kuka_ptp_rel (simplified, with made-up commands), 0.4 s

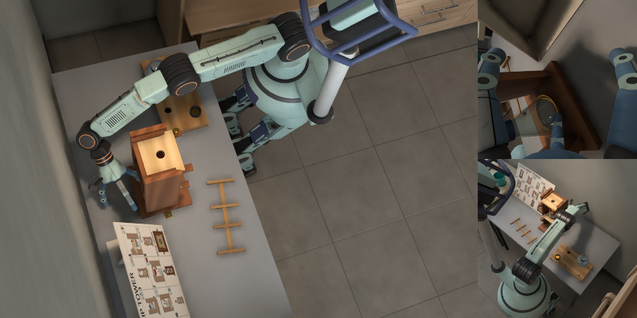R joints -7 74 47 49 72 59, 581 265 72, -24 71 -67, 12 -66 -74, 142, tips 0 -82 147, 71 41 146, -71 41 147. Torso joints 280. Base. Camera 637 762 1945, -23 -26 -94, -94 32 14

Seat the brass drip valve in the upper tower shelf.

PTP_REL {A1 -0.22, A2 -0.85, A3 1.93, A4 0.35, A5 -0.84, A6 -0.74}
